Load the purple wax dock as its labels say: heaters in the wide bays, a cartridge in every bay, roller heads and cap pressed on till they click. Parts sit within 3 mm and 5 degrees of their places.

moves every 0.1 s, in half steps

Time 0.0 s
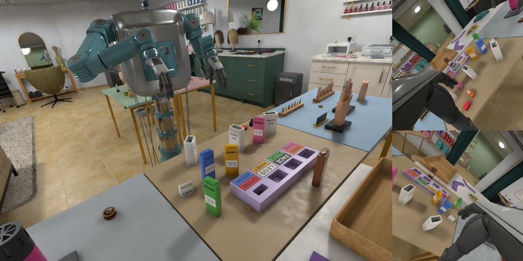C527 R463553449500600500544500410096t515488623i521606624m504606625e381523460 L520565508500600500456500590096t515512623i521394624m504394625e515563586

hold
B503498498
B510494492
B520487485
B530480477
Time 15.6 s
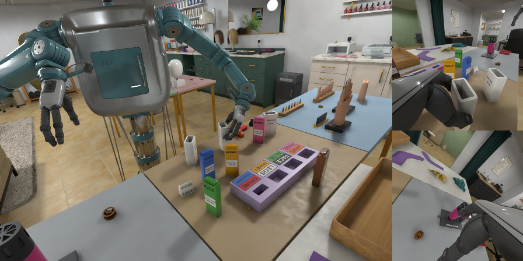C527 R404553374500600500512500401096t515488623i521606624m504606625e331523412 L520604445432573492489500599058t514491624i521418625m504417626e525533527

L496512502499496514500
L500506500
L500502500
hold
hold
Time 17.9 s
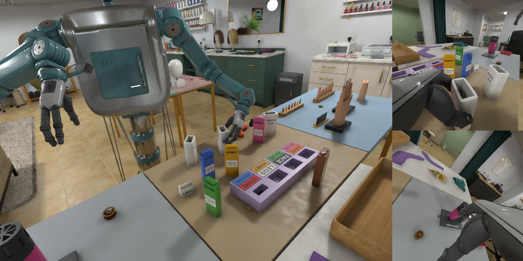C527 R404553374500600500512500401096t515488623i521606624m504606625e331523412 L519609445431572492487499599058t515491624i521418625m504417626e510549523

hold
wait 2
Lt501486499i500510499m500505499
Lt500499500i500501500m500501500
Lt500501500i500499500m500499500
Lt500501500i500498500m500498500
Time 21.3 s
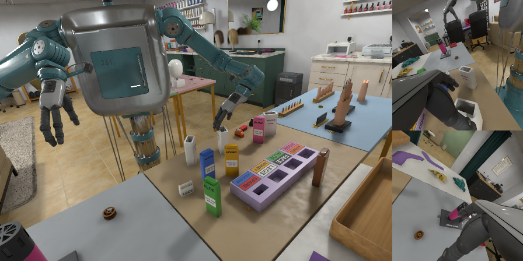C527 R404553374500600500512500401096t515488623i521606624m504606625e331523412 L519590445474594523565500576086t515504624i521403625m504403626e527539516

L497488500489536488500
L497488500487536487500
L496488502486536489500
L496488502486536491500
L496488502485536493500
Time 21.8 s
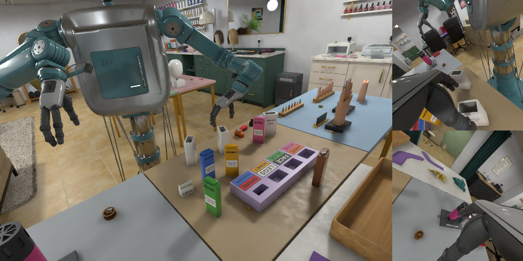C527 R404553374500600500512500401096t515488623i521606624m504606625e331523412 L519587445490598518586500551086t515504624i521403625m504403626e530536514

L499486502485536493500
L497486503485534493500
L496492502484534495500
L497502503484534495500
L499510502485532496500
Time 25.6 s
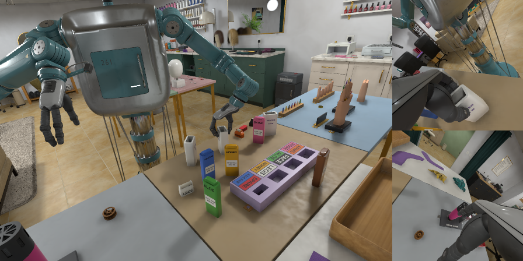C527 R404553374500600500512500401096t515488623i521606624m504606625e331523412 L518603445500600500599500512035t515479625i521429625m504429625e529539511

Lt500496499i500502500m500501500
Lt501488498i500505499m500502499
Lt502480496i500508498m500503499
Lt502480495i500510497m500505498
L501492498500496500500t501481495i500513497m500507498
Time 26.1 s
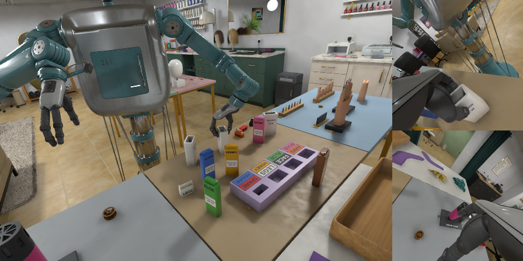C527 R404553374500600500512500401096t515488623i521606624m504606625e331523412 L518603445500600500599500512033t515476624i521429625m504428625e529539511

L507476495500490500500m500508498
L516466487500482500500i499513497
L530462476500472500500
L541468469500464500500
L545476464500462500500
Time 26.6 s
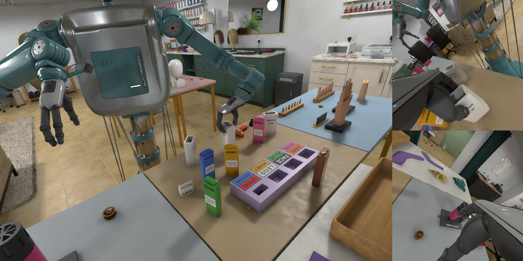C527 R404553374500600500512500401096t515488623i521606624m504606625e331523412 L525596440500600501594500534033t515477624i521429625m504429626e530538511

L545484464500460500500
L542488465498460499500
L539490468498460499500
L538490469500462500500
L537488471500462500500
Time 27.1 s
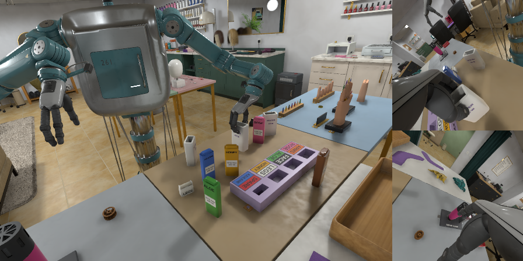C527 R404553374500600500512500401096t515488623i521606624m504606625e331523412 L536593431499600501576500565033t515477624i521429625m504429626e530539509

L537490471500460500500
L536490472498460499500
L536490472498460499500
L536490472500460500500
L536490472500460500500
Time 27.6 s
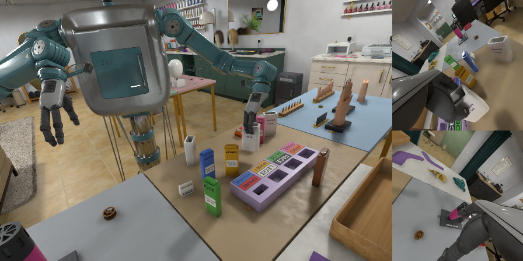C527 R404553374500600500512500401096t515488623i521606624m504606625e331523412 L545590424499600500548500588033t515477624i521429625m504429626e530540507

L536490472500462500500
L533490473498462499500
L533490473500460497500
L533490473501460498500
L536490472500462500500
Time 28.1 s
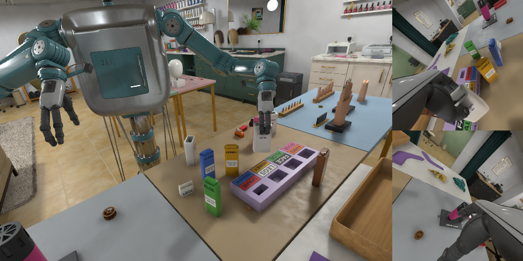C527 R404553374500600500512500401096t515488623i521606624m504606625e331523412 L554588417500600501514499599033t515477624i521429625m504429626e529541504

L537490471498462499500
L537490471498460499500
L537488471500460500500
L537488471500460500500
L538488469500460500500
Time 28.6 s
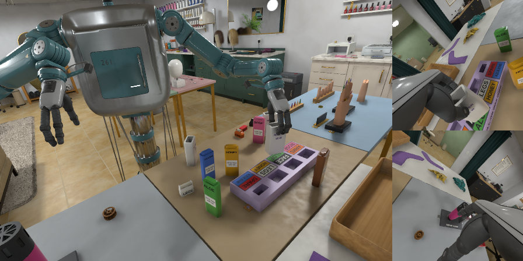C527 R404553374500600500512500401096t515488623i521606624m504606625e331523412 L564585409499600500479500598033t515477624i521429625m504429626e530542498

L539492468500462500500
L543492466500462500500
L545500464500462497500
L545512464500462497500
L537524471500468500500
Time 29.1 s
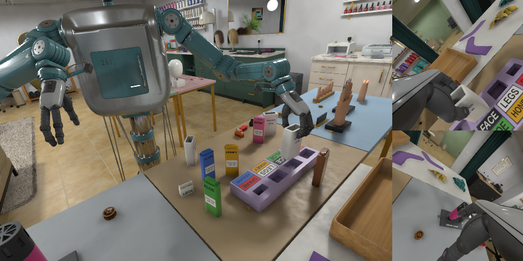C527 R404553374500600500512500401096t515488623i521606624m504606625e331523412 L575586400500600500447500585033t515477624i521429625m504429626e529543485

L522530482500478500500
L508528494500486497500
L501516498500494497500
hold
hold
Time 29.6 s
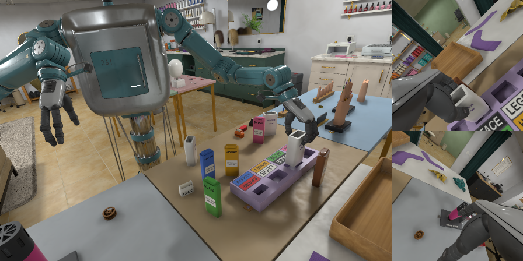C527 R404553374500600500512500401096t515488623i521606624m504606625e331523412 L577591398500600500440500580033t515477624i521429625m504429626e527544481

L499502502498502499500
L497508503
L497512503
L499516502
L500520500
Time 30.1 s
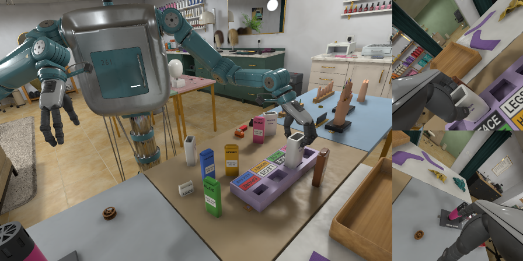C527 R404553374500600500512500401096t515488623i521606624m504606625e331523412 L577594399501600500441501580033t515477624i521429625m504429626e527545481

L500524500
L500526500
L500528500
L500524500t500482496m501508497
L500516500
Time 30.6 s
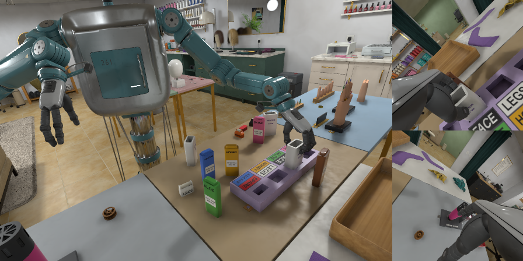C527 R404553374500600500512500401096t515488623i521606624m504606625e331523412 L577600399501600499441501580033t515477624i521429625m504429625e525546480

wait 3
Lt500490498i500506499m500504499
L499502502t500499500i500499500m500500501
L500500500t500501500m500499500
L500494500t500501500i500498500m500498500
L500476500t500502500i500498500m500498499
L500456503t500503500i500498500m500497500
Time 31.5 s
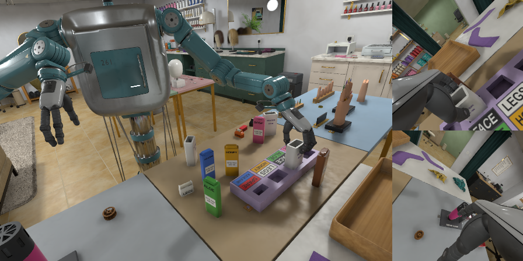C527 R404553374500600500512500401096t515488623i521606624m504606625e331523412 L577599399501600500441501580038t514480625i521427625m504427625e525546480

L500438518498504499500t500509500i500493500m500492500
L501434540500510500500t500510500i500490500m500491500e516490547
L504454568500516500500i500492500
L505482592500522503500
L506498606500526503500t501501500
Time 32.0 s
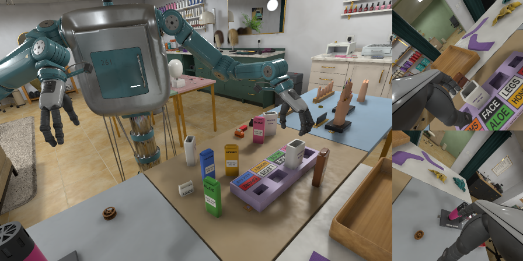C527 R404553374500600500512500401096t515488623i521606624m504606625e331523412 L577587412501600499449501586057t514490625i521417626m504417625e529543495

L504502609500530500500m500499500
L504504609500532500500
L505502608502532501500
L505502608502532501500
L505504608502532501500
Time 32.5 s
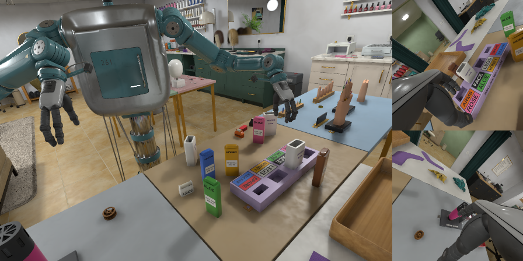C527 R404553374500600500512500401096t515488623i521606624m504606625e331523412 L579587440500600499475501597058t515490625i521417626m504417625e527539517

L505504608502532501500
L505502608503530500500
L505504605503528500500
L504504599502524501500
L504502581500518500500
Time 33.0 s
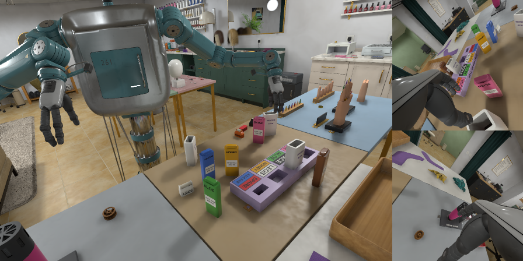C527 R404553374500600500512500401096t515488623i521606624m504606625e331523412 L580588467500600500501500600058t515490625i521417626m504417625e523535528

L503502559500512500500
L500500531
hold
L500500500
hold
hold
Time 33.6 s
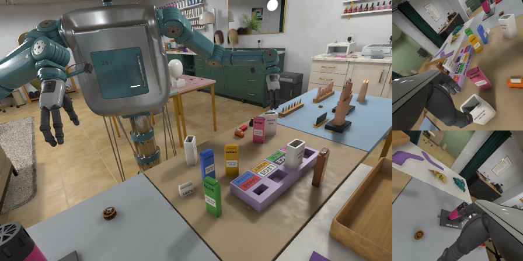C527 R404553374500600500512500401096t515488623i521606624m504606625e331523412 L580588476500600500506500600058t515490625i521417626m504417625e522534531

L500520500t500495500i500504500m500505500
L500540500501498498500i500503500m500502500
L500554500t500499500i500502500
L500556500500498500500t500498500i500502500m500501500
L499552502t500491499i500506499m500504499
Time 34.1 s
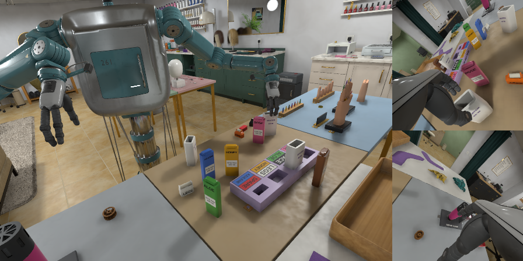C527 R404553374500600500512500401096t515488623i521606624m504606625e331523412 L580598475500600500505500600052t515487625i521420626m504419625e522537528

L500542500t500498500i500502500m500501500
L500524500t500501500i500499500m500501500
L500508500
Li500499500
hold
L500500500
Lt500495500i500505500m500505500
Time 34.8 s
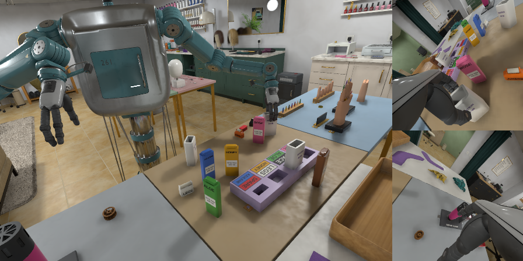C527 R404553374500600500512500401096t515488623i521606624m504606625e331523412 L580603476500600500505500600049t515485625i521421625m504421625e521539525

hold
Lt500495500i500505500m500505500
Lt500495500i500505500m500505500
Lt500496500i500505500m500505500
Lt500496500i500505500m500505500
Lt500496499i500502500m500501500
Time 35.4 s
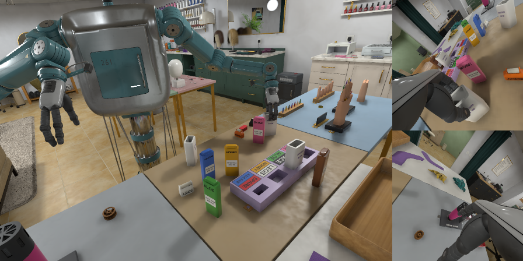C527 R404553374500600500512500401096t515488623i521606624m504606625e331523412 L580603476500600500505500600035t515479625i521429626m504429625e521539525

Lt501488497i500505498m500502499
Lt501482495i500510497m500504498
Lt501482495i500511497m500505498
L500488500500498500500t501482496i500512497m500507498
L501468498500496500500
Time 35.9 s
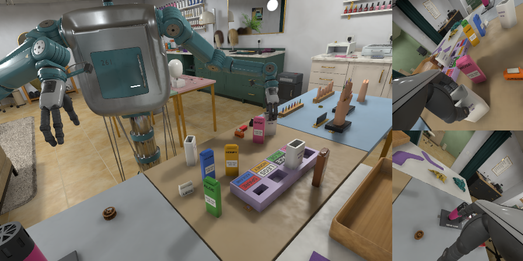C527 R404553374500600500512500401096t515488623i521606624m504606625e331523412 L580603476500600500504500600033t515477624i521429625m504429625e521539526

L504446485500492500500
L510430462500484500500
L516434436500476500500
L521452414500472500500
L525474399500470500500
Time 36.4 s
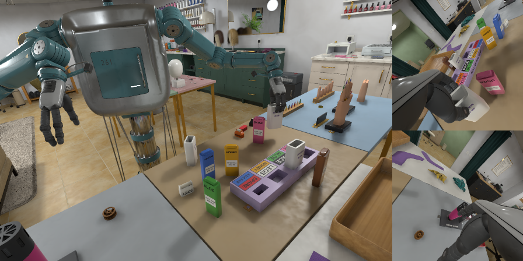C527 R404553374500600500512500401096t515488623i521606624m504606625e331523412 L583588464500600500488500599033t515477624i522429625m504429625e524536526

L526488395500466500500
L526496395498466499500
L526498395498466499500
L528498393498466499500
L528498393500466500500
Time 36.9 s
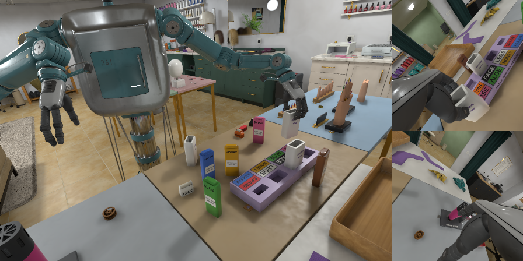C527 R404553374500600500512500401096t515488623i521606624m504606625e331523412 L590587436500600501459499591033t515477624i522429625m504429625e532536509

L525500397500470500500
L524504401498474499500
L520510418498480499500
L513518446498486499500
L506520474500492500500
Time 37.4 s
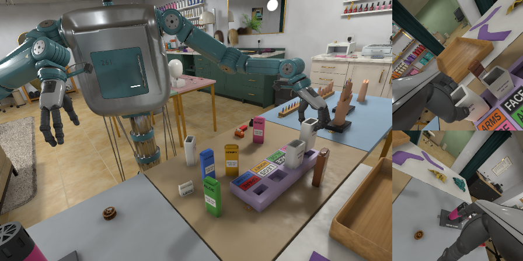C527 R404553374500600500512500401096t515488623i521606624m504606625e331523412 L596589414500600500441500581033t515477624i522429625m504429625e535536488

L502512491
L500504497
hold
hold
L499504502498500499500
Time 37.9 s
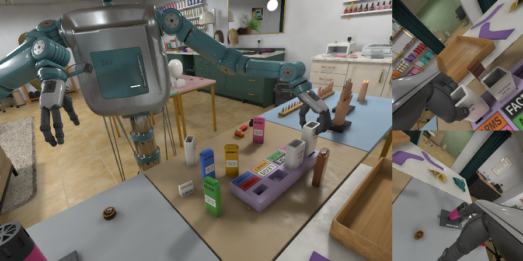C527 R404553374500600500512500401096t515488623i521606624m504606625e331523412 L596591413500600500440500580033t515477624i522429625m504429625e535536486

L497508503
L497512503498500499500
L499514502
L500520500
L500522500
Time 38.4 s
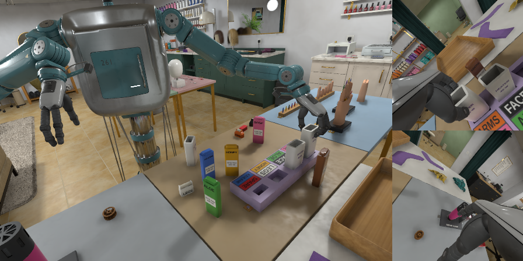C527 R404553374500600500512500401096t515488623i521606624m504606625e331523412 L596594413501600499440501580033t515477624i522429625m504429625e534538486

L500528500
L500530500
L500522500
L500512500
L500506500
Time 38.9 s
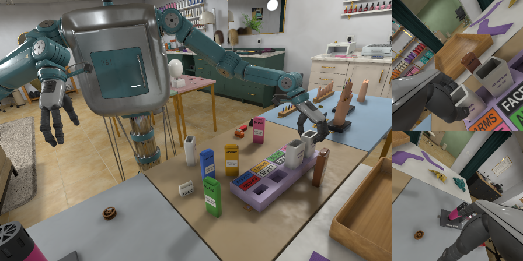C527 R404553374500600500512500401096t515488623i521606624m504606625e331523412 L596600413501600499440501580033t515477624i522429625m504429625e533539484

hold
hold
Lt502487497i499509498m500505498
L499502502t501495499i500503499m500502499
L499498502t500501500i500499500m500499500
L500492500500502500500t500501500i500499500
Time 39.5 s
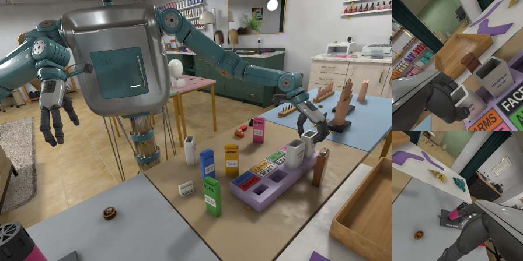C527 R404553374500600500512500401096t515488623i521606624m504606625e331523412 L596600413501600499440501580035t516478624i521428625m504428625e533539484

L500474500500504500500t500502500i500498500m500498500
L497452500500510500500t500502500i500498500m500497500
L482436503500522500500t500506500i500494500m500494500
L462430505500532500500t500510500i500490500m500490500
L444442508500538500500i500492500
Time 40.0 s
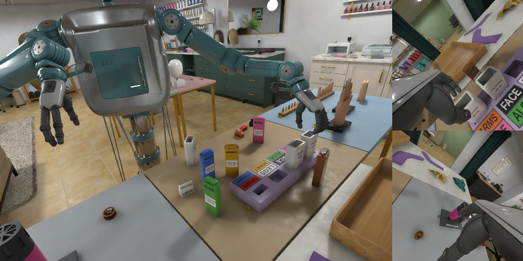C527 R404553374500600500512500401096t515488623i521606624m504606625e331523412 L592588414501600499452501588048t515484624i521422625m504421625e536536490

L431462508502540501500
L427480510500540503500
L427490510500540503500
L430498510500540503500
L434502508500540500500
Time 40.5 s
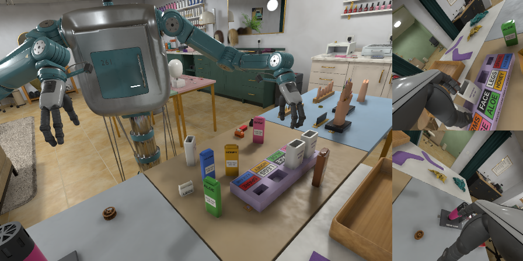C527 R404553374500600500512500401096t515488623i521606624m504606625e331523412 L574582416500600500486501599058t515490624i521417625m504417625e535535501

L436504509500540500500
L438504509500540503500
L438504509500540503500
L440504507500540500500
L440504507500540500500
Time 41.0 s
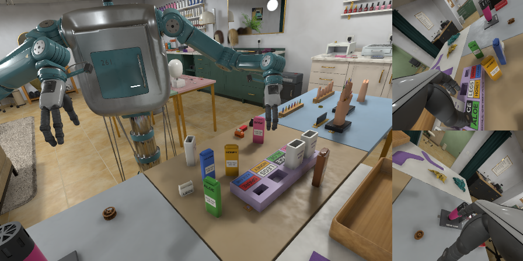C527 R404553374500600500512500401096t515488623i521606624m504606625e331523412 L558583418500600499522501598058t515490624i521417625m504417625e534536505

L441504509502540501500
L441504509502540501500
L442504507500540500500
L442504507500540500500
L441504509502540501500
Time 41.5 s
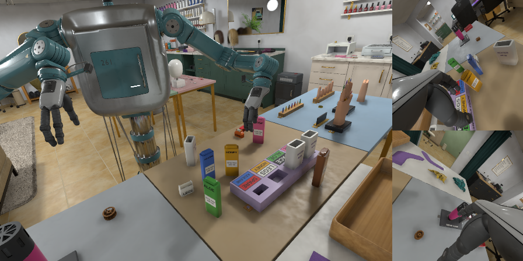C527 R404553374500600500512500401096t515488623i521606624m504606625e331523412 L542584420501600500555500583058t515490624i521417625m504417625e534536505

L442504507502540501500
L442502507499540502500
L442502507499538502500
L440504507500538500500
L438504509502540501500
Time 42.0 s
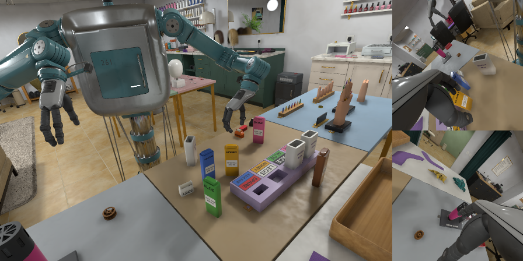C527 R404553374500600500512500401096t515488623i521606624m504606625e331523412 L527585423500600499581500559058t515490624i521417625m504417625e534536503

L438504509502540501500
L438504509500540500500
L437504508500540500500
L434502508500540500500
L431504508502540501500
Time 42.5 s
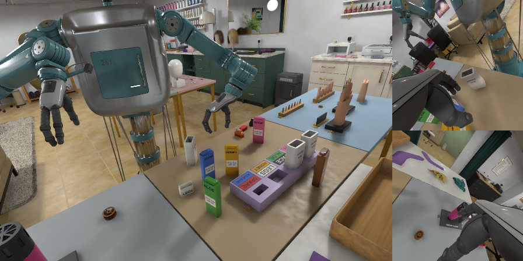C527 R404553374500600500512500401096t515488623i521606624m504606625e331523412 L510586425501600500597500526058t515490624i521417625m504417625e534537498

L427504510502540501500
L424504510500538500500
L420504509499538502500
L419504511499538502500
L427504510500530500500
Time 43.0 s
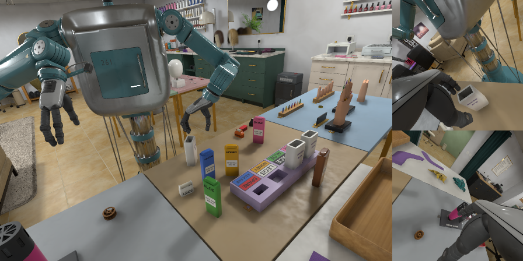C527 R404553374500600500512500401096t515488623i521606624m504606625e331523412 L490587428500600500600500490058t515490624i521417625m504417625e531541490

L442504507500522500500
L468502505502512501500
L489500501
hold
hold
